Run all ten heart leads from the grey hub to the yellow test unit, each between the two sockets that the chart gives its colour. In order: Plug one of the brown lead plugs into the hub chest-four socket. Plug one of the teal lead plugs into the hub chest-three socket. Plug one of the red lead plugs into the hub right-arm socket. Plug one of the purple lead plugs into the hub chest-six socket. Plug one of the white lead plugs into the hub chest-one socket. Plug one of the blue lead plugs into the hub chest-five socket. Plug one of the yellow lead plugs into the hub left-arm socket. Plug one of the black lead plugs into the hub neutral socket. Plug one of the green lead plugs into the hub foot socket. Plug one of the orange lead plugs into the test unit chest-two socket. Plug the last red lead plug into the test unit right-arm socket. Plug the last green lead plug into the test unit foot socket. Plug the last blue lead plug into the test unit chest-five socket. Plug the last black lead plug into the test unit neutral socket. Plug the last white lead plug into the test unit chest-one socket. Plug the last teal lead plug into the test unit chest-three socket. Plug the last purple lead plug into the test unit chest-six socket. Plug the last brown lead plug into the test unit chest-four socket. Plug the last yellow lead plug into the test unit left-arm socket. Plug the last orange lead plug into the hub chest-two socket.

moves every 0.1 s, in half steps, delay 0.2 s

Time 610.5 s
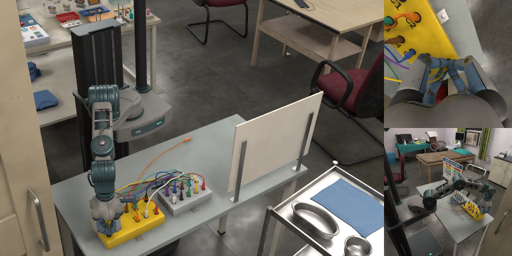C537 R444807508500600500436500423005t500485656i509500655m500509656r485500656e434722577

R503514490t500524484i465500470m500464470r538500470
R502520493
R500526496t500524485
R500528496i465500471
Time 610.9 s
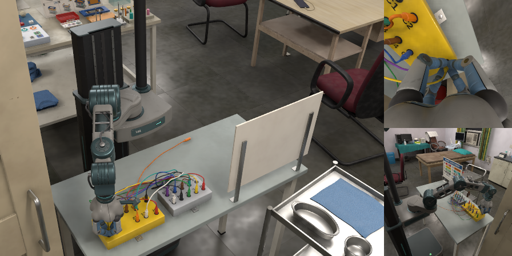C537 R444807507500600501436500423004t500486655i509500655m500509655r485500656e434724575

R500524496e493514498
Re493512498
hold
hold
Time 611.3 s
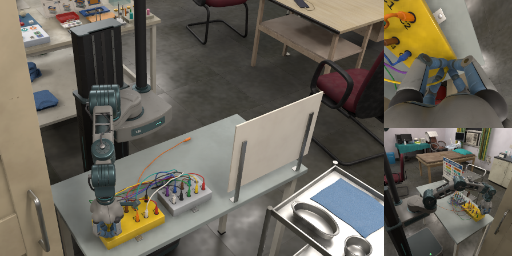C537 R444809507500600500436500423004t500486655i508500655m500508655r485500656e434725575

hold
R502510499t500513493i481500487m500481487r521500488
R501502502t500499500i499500500m500499500r499500500
R501498502t500498500i502500500m500502500r498500500
